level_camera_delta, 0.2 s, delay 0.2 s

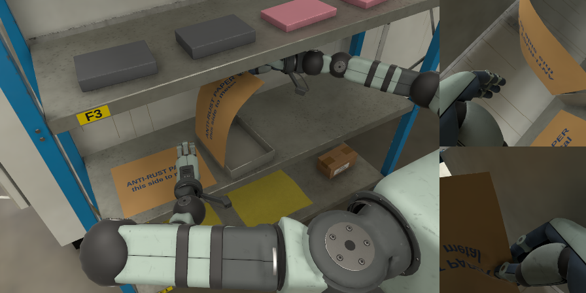R 29 513 830, -86 50 4, -50 -85 -13, 0, tips 12 33 106, 18 42 105, 4 40 106, -11 38 102. L -111 671 626, -6 75 66, 12 67 -74, 81, tips 13 24 95, 18 -103 96, 3 -103 97, -11 -104 93. Camera 1336, -4 69 72, 100 6 0

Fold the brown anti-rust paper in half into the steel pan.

R528485514496499507500t501507498i500496499m500497498r500500500 L500500500t500500500i500500500m500500500
